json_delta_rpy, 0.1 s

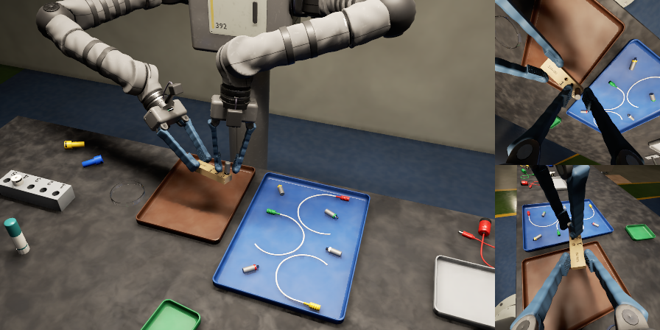R 557 52 976, 36 73 -59, 93 -28 23, 29. L 570 130 993, 23 -6 -97, -34 93 -14, 22. Camera 1322 423 1651, -74 -24 -63, -30 95 -1

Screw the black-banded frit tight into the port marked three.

{"right": {"grip": 0.16}, "left": {"position": {"x": -0.2, "y": 0.8, "z": 0.6}, "rotation": {"roll": -2.5, "pitch": 0.7, "yaw": 10.8}}}
